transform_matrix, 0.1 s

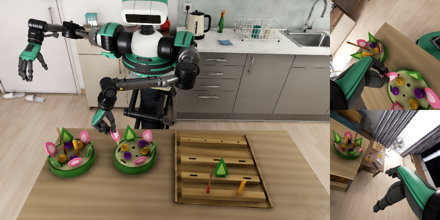R 393 -439 1092, 0 0 -100, 100 0 0, 96, tips 15 -12 123, 21 106 124, 4 106 125, -13 107 122, -28 104 102. L 548 9 977, -4 41 -91, -10 91 41, 0, tips 15 -39 125, 24 -55 125, 6 -54 126, -10 -42 57, -22 -41 52. Base. Camera 1191 392 1630, -78 -19 -60, -26 96 3
right matrix: 0.000 1.000 -0.003 0.393 1.000 0.000 0.003 -0.439 0.003 -0.003 -1.000 1.092; gripper: 0.096; thumb: 0.015 -0.012 0.123; index: 0.021 0.106 0.124; middle: 0.004 0.106 0.125; ring: -0.013 0.107 0.122; little: -0.028 0.104 0.102
left matrix: -0.994 -0.103 -0.044 0.548 -0.112 0.906 0.409 0.009 -0.002 0.411 -0.912 0.977; gripper: 0.000; thumb: 0.015 -0.039 0.125; index: 0.024 -0.055 0.125; middle: 0.006 -0.054 0.126; ring: -0.010 -0.042 0.057; little: -0.022 -0.041 0.052
base: 0.000 0.000 0.000

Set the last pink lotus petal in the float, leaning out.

right matrix: 0.000 1.000 -0.003 0.392 1.000 0.000 0.003 -0.438 0.003 -0.003 -1.000 1.092
left matrix: -0.993 -0.113 -0.039 0.550 -0.119 0.908 0.402 0.008 -0.010 0.404 -0.915 0.948; thumb: 0.015 -0.048 0.122; index: 0.023 -0.052 0.124; middle: 0.006 -0.048 0.123; little: -0.021 -0.041 0.053
